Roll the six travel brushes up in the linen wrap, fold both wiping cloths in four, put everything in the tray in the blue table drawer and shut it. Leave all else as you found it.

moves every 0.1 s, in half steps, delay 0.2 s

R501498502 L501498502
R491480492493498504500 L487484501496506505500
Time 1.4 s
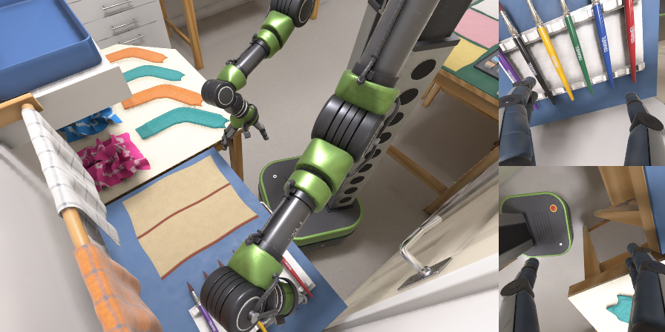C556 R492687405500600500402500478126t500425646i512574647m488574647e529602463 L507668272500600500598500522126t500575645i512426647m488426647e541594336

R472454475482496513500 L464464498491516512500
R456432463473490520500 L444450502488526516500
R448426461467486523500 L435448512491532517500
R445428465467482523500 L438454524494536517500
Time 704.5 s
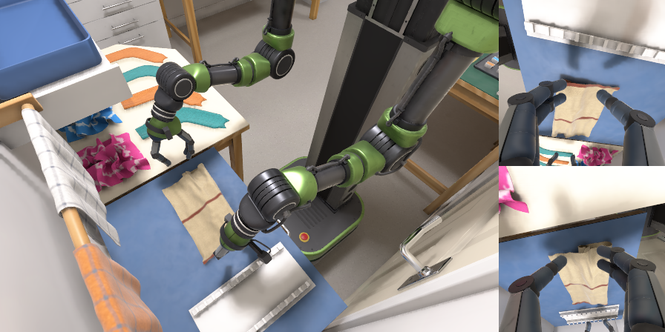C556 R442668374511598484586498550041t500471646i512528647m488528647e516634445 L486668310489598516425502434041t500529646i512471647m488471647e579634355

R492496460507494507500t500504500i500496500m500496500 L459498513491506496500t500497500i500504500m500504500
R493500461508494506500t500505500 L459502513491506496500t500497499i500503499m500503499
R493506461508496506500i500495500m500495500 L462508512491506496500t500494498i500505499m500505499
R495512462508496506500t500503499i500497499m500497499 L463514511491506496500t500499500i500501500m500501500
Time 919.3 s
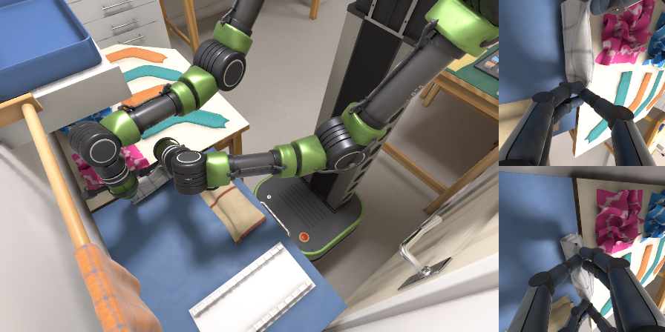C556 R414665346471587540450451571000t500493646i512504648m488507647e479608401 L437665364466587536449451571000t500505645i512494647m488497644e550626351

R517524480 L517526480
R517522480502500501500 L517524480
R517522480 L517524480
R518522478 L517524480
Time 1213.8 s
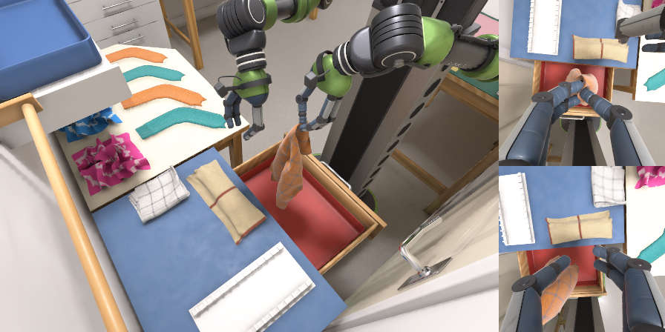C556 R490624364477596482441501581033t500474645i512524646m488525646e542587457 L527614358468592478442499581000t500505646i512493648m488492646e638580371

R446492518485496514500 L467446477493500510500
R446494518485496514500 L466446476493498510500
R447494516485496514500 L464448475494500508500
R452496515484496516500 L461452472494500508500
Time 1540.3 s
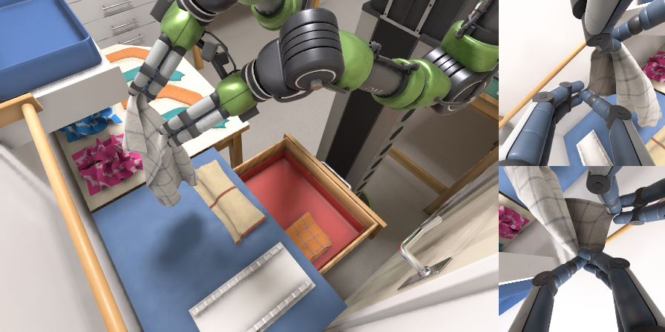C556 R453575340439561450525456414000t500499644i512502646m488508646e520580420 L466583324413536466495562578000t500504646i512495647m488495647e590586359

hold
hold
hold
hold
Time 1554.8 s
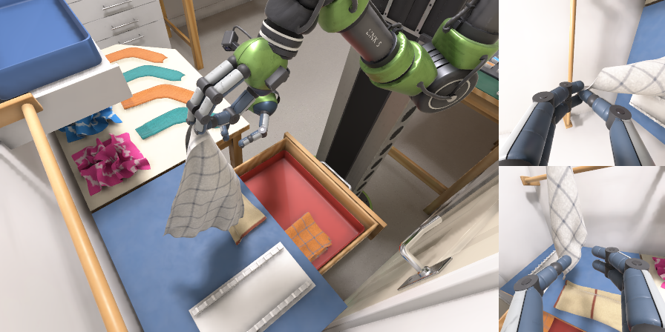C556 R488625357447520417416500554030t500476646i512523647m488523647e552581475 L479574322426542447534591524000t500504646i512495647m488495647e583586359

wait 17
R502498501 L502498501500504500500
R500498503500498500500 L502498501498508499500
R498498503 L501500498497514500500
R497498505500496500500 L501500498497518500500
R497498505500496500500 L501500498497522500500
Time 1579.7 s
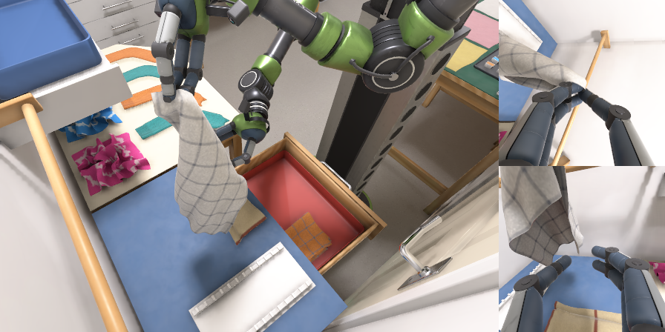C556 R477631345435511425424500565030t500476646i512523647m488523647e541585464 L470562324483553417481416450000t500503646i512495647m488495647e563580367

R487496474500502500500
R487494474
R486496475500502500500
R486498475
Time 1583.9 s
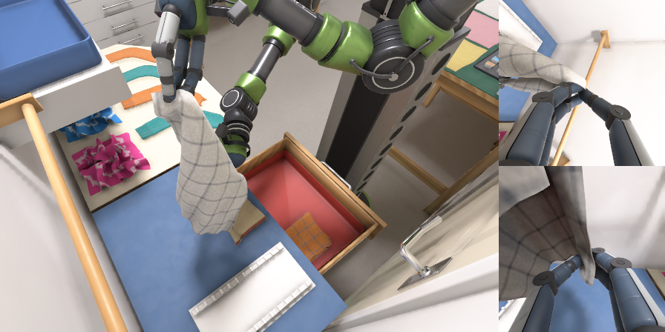C556 R465631328433511426426500567000t500495647i512506648m488506647e530586447 L471562324483553417481416450000t500503646i512495647m488495647e563580367

R505500503
hold
hold
hold
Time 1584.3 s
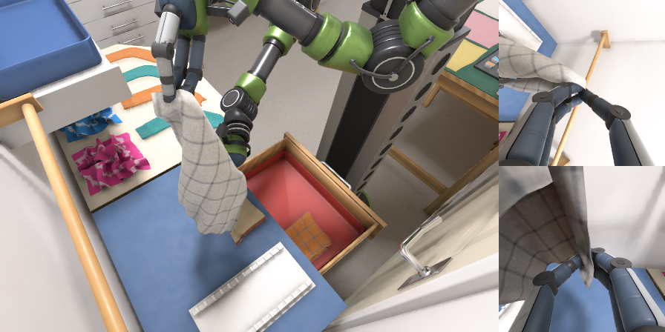C556 R466631328433511426426500567000t500496647i512506648m488506647e530586447 L471562324483553417481416450000t500503646i512495647m488495647e563580367

hold
hold
hold
hold
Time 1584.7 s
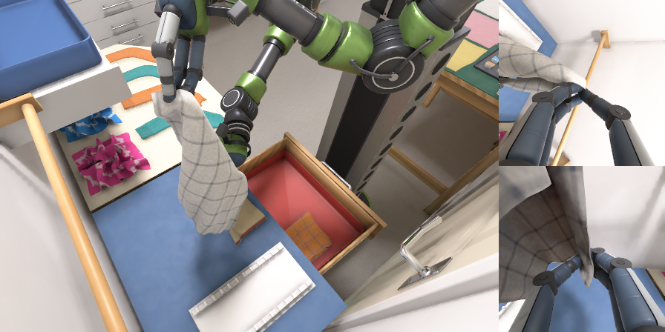C556 R466631328433511426426500567000t500496647i512506648m488506647e530587447 L471562324482553417481416450000t500503646i512495647m488495647e563580367

hold
hold
hold
hold
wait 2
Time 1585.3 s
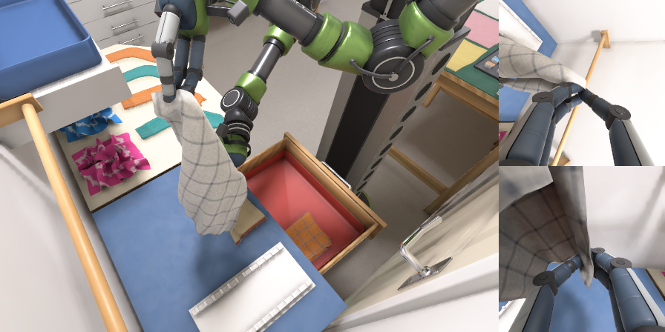C556 R466631328433511426426500567000t500496647i512506648m488506647e530587448 L471562324482553417481416450000t500503646i512495647m488495647e563580367

hold
hold
R499496504503500502500 L504502498500504500500
R497490510507500505500 L506506495500508500500
R493482517511498508500 L511512491502514501500
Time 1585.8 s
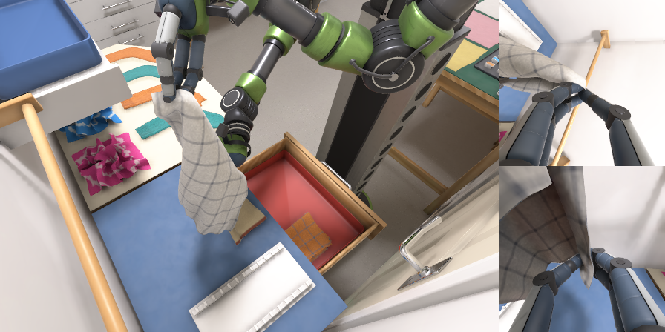C556 R466631328433511426426500567000t500496647i512506648m488506647e530587447 L471562324482553417481416450000t500503646i512495647m488495647e563580367

R489476522516496512500 L515518489502520501500
R486472527520496514500 L518522486502524501500
R485470528522496513500 L517526483503526502500
R484468530522496513500 L516526482504526501500
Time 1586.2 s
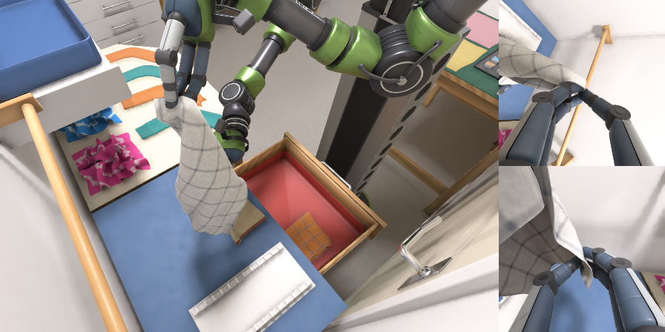C556 R464629331434512426425493566000t500496647i512506648m488506647e532587450 L471564323476554419477416451000t500503646i512495647m488495647e568582366

R484468530524496515500 L516526482504528501500
R482470532524496515500 L517526483502528501500
R482468532524496515500 L517526483503528502500
R482468532522496513500 L517526483503528502500
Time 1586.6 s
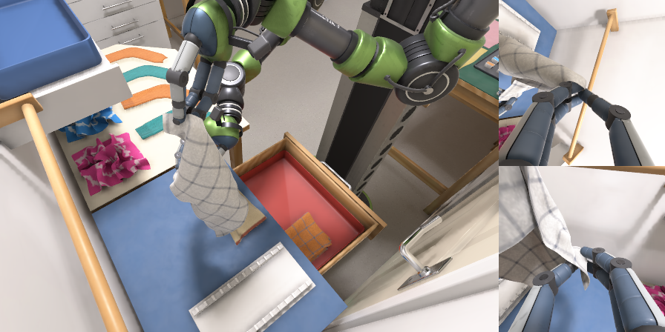C556 R461623337435518426425475561000t500496647i512506648m488506647e536586455 L474570319461556427469417454000t500503646i512495647m488495647e583585362

R484470530522496513500 L517526483503528502500
R485468528523496516500 L518526486503526502500
R485468528523498516500 L516526487505522503500
R486466527524498515500 L516524487508518506500
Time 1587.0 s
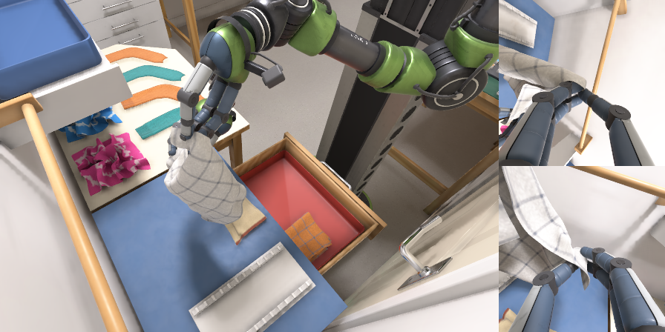C556 R458618342435522427426462555000t500496647i512506648m488506647e537586456 L476574317450556434463417458000t500503646i512495647m488495647e592586361

R488466524522496513500 L515526489510514507500
R488464521522496513500 L516524492511510508500
R490462517522496513500 L515524496515506510500
R492460514524496515500 L517524497516502512500
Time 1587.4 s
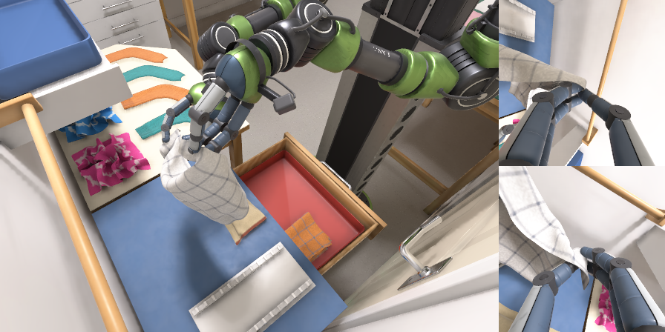C556 R455612346434526429429447547000t500496646i512506648m488506647e538586457 L478579314441557443460418459000t500503646i512495647m488495647e601587362

R495460514524496515500 L516526499519498511500
R497460510522496513500 L514524500521494512500
R497460508521496512500 L515522503522492513500
R497462505519498511500 L514520505521490512500
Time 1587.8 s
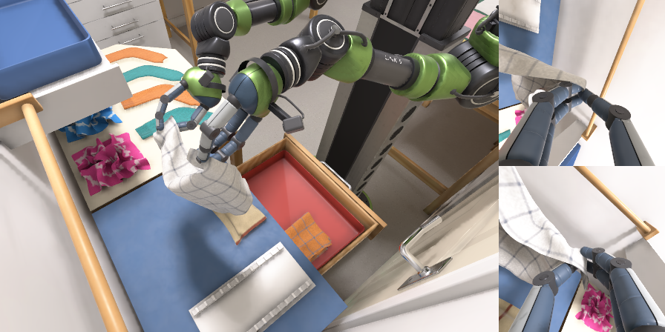C556 R453606349434530431433435536000t500496646i512506648m488506647e537586456 L481583314436559451464420452000t500503646i512495647m488495647e606586363

R499466504519498511500 L514518505521488512500
R500468503517498510500 L511516505521486512500
R502468501515496510500 L511516505521486512500
R502468501515496510500 L510516507519484511500
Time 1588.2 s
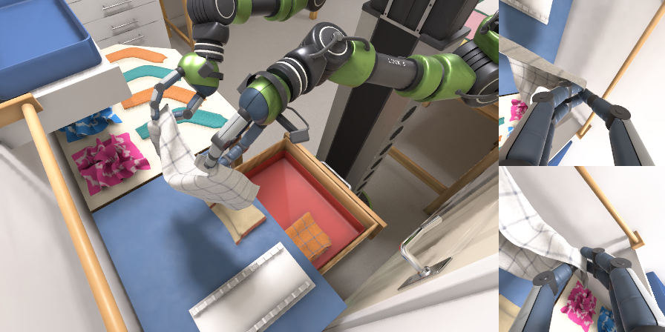C556 R452599350433534434437426526000t500496646i512506648m488506647e535586454 L483588314434560455474425439000t500503646i512495647m488496647e608586363

R502470501515498510500 L511516508519484511500
R502470501516498509500 L511514508519486511500
R503470500514498508500 L510514507522486511500
R503470500514498508500 L510514507522486511500
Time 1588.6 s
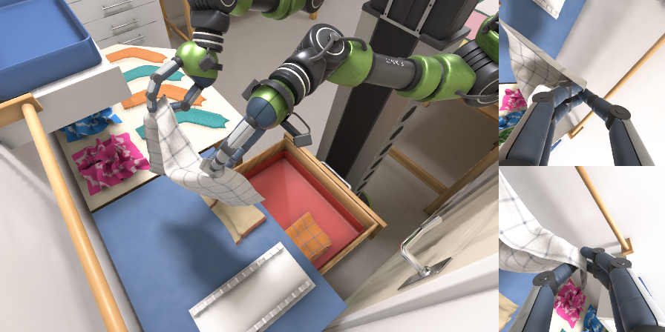C556 R452594351432536436442420517000t500496646i512506648m488506647e533587452 L484591315433560456486432428000t500503646i512495647m488496647e608586363

R502472501513498509500 L510514507522484511500
R502470501513496509500 L511514508519484511500
R502470501516496509500 L510514507519484511500
R502470501516498509500 L510514507519486511500
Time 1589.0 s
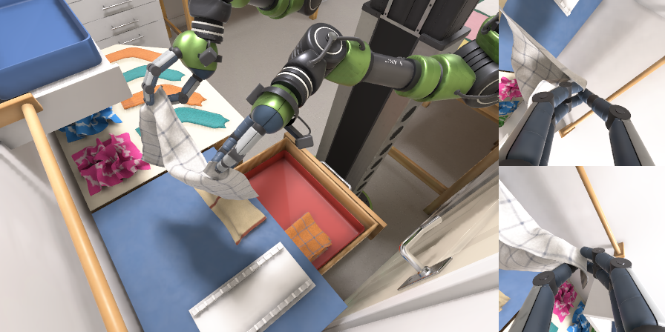C556 R452588351431538439447416508000t500496646i512506648m488506647e530587448 L486594316433561458499443418000t500503646i512495647m488496647e608586362

R502470501514498508500 L510514507519486511500
R502470501513498509500 L511514508519486511500
R504470501513498509500 L511514508522484511500
R503470500515498510500 L510514507522484511500
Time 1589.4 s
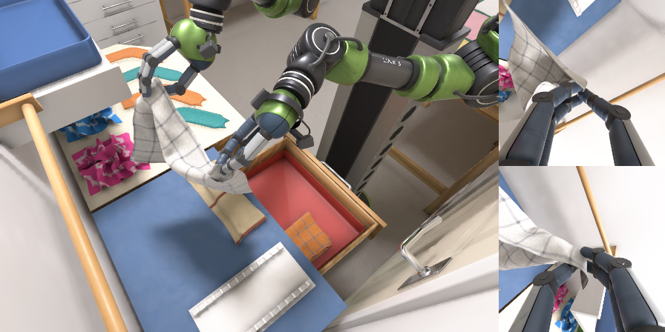C556 R452584351430539441451413500000t500496646i512506648m488506647e528586445 L487596317432561459509452413000t500503646i512495647m488496647e608586362

R502470501516498509500 L510514507521486512500
R502472501516496509500 L510514507519486511500
R502470501514498508500 L511514508519486511500
R503472500514498508500 L510514507519484511500
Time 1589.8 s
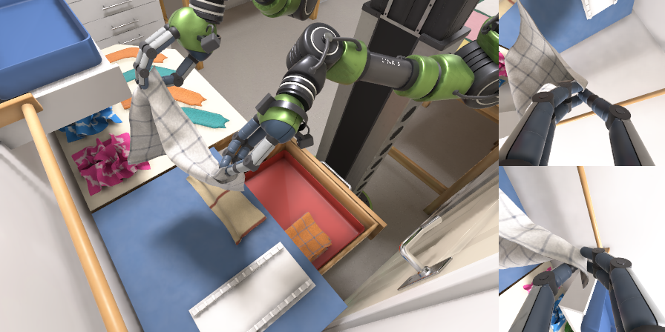C556 R452579351428540443456411492000t500496646i512506648m488506647e526586441 L489599319431561461521465409000t500503646i512495647m488496647e608586362

R502470501513498509500 L511514508520486509500
R504472501513496509500 L511514505520486509500
R503474502513498509500 L510512507517488510500
R502478501511498505500 L508510506514488508500
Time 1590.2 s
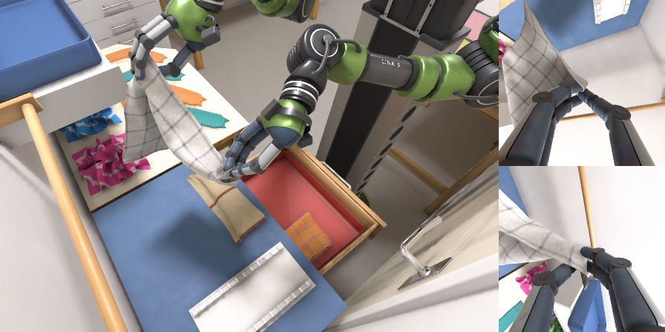C556 R452574350427542446461410483000t500496646i512506648m488506647e523585437 L491602320431561462531478408000t500503646i512495647m488496647e609586362

R502484501509500504500 L507508505511492505500
hold
hold
hold
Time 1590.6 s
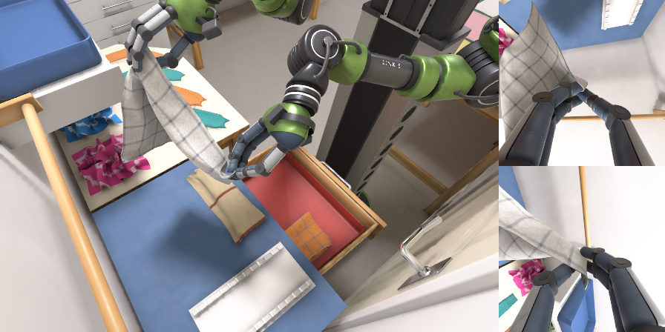C556 R452570350426542447465409476000t500496646i512506648m488506647e522584433 L492604320430561463539489408000t500503646i512495647m488496647e609586362

hold
hold
L500498503
R500500503
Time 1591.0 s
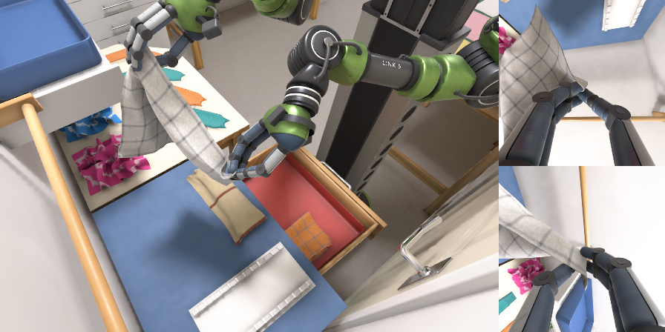C556 R452569350426543448466410475000t500496646i512506648m488506647e522584433 L492605320430561463539490409000t500503646i512495647m488496647e609586362

R500500503499498502500
hold
hold
hold
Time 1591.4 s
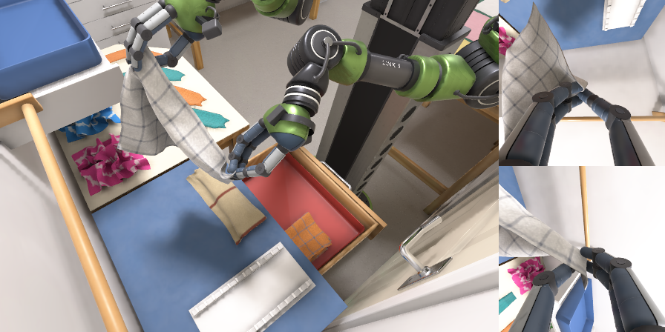C556 R452570350426542448466409475000t500496646i512506648m488506647e522584433 L492604321430561463539490409000t500503646i512495647m488496647e609586362

hold
L500498503500500503500
hold
hold
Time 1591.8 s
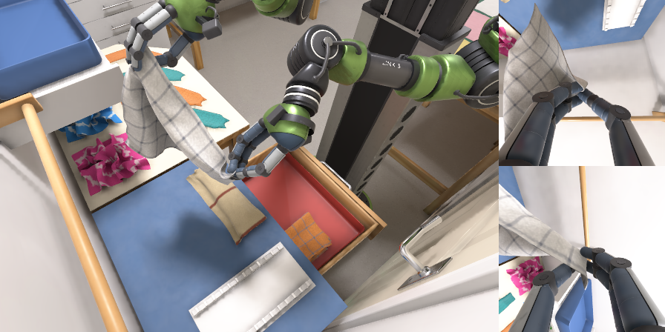C556 R452570351426542447466409475000t500496646i512506648m488506647e522584433 L492604321430561463539490409000t500503646i512495647m488496647e609586362

hold
hold
hold
L502500501
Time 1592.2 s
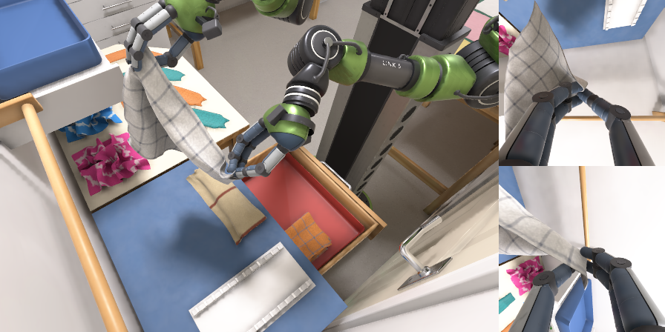C556 R452570351426542447466409475000t500496646i512506648m488506647e522584433 L492604321429561463539490409000t500503646i512495647m488496647e609586362

hold
hold
hold
hold
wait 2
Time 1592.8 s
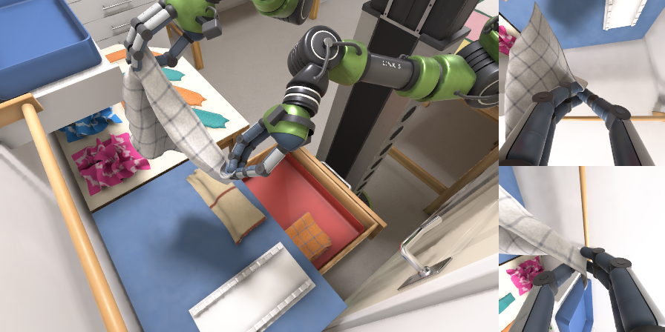C556 R452570351426542447466409475000t500496646i512506648m488506647e522584433 L492604321429561463539490409000t500503646i512495647m488496647e609586362

hold
hold
hold
hold
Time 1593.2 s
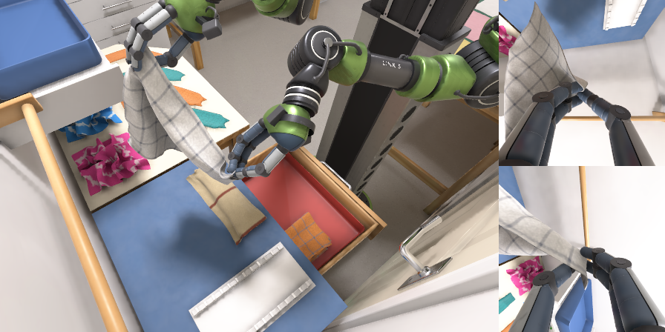C556 R452570351426542447466409475000t500496646i512506648m488506647e522584433 L492604321429561463539490409000t500503646i512495647m488496647e609586362

hold
L499502504502496501500
L499506509505494503500
L494514515511490508500
L491520520515486513500
L487522522518484516500
L485524524518482516500
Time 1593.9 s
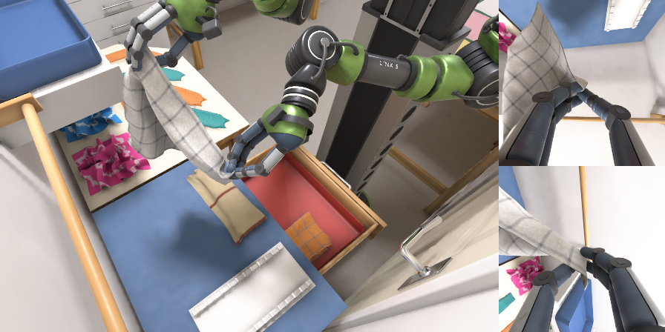C556 R452570351426542447466409475000t500496646i512506648m488506647e522584433 L491606322429560463542494410000t500503646i512495647m488496647e608586362

L485526524520482517500
L484528526520482517500
L487526525520480517500
R503498502 L487526525521480515500
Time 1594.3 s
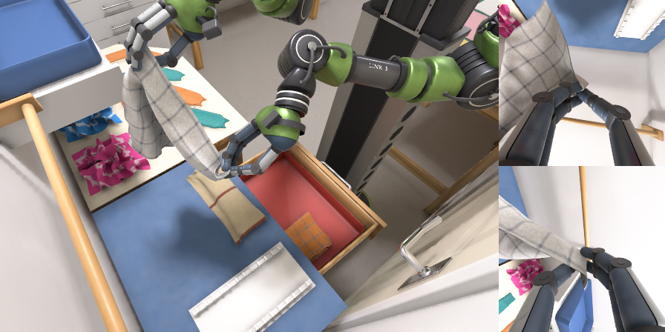C556 R452570351426542447466409475000t500496646i512506648m488506647e522584433 L488611326427557461553511416000t500503646i512495647m488496647e605586361

L487526525521482515500
L485526524520482517500
L484528526520482517500
L484526526520482517500
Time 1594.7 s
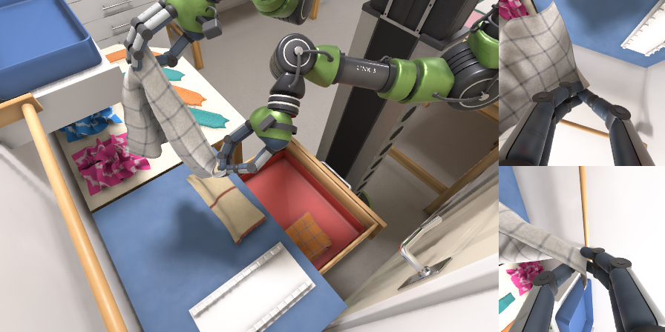C556 R452569351426542447466409475000t500496646i512506648m488506647e522584433 L485615330426555460560525424000t500503646i512495647m488496647e602586361

L486526527520482517500
L486526527520482517500
L487526525520482517500
L485526524523480516500
